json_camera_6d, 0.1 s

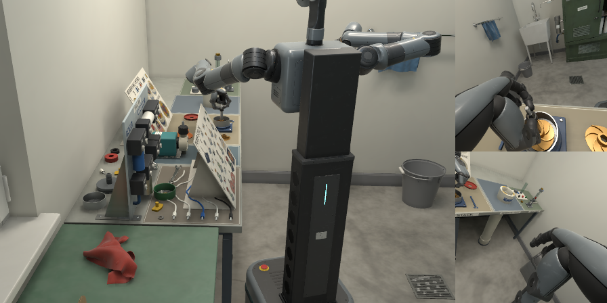R 497 -398 2425, -1 91 41, -46 -37 81, 71, tips 17 -13 122, 29 105 123, 6 44 75, -13 40 67. L -28 -212 2529, 20 97 14, -85 24 -46, 6, tips 18 -30 108, 25 -59 109, 6 -45 63, -14 -43 56. Base. Camera 949, 1 -91 -41
{"right": {"position": [0.497, -0.398, 2.425], "rotation": [-0.886, 0.177, -0.428, -0.463, -0.365, 0.807], "gripper": 0.071, "thumb": [0.017, -0.013, 0.122], "index": [0.029, 0.105, 0.123], "middle": [0.006, 0.044, 0.075], "ring": [-0.013, 0.040, 0.067]}, "left": {"position": [-0.028, -0.212, 2.529], "rotation": [0.481, 0.033, -0.876, -0.854, 0.241, -0.460], "gripper": 0.006, "thumb": [0.018, -0.030, 0.108], "index": [0.025, -0.059, 0.109], "middle": [0.006, -0.045, 0.063], "ring": [-0.014, -0.043, 0.056]}, "base": [0.000, 0.000, 0.000]}

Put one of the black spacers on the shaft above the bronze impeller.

{"right": {"position": [0.497, -0.398, 2.425], "rotation": [-0.886, 0.177, -0.428, -0.463, -0.364, 0.808], "gripper": 0.071, "thumb": [0.017, -0.013, 0.122], "index": [0.028, 0.105, 0.123], "middle": [0.006, 0.044, 0.075], "ring": [-0.013, 0.040, 0.067]}, "left": {"position": [-0.030, -0.191, 2.539], "rotation": [0.482, 0.033, -0.875, -0.854, 0.240, -0.462], "gripper": 0.000, "thumb": [0.018, -0.037, 0.105], "index": [0.024, -0.052, 0.105], "middle": [0.006, -0.045, 0.063], "ring": [-0.013, -0.043, 0.056]}, "base": [0.000, 0.000, 0.000]}
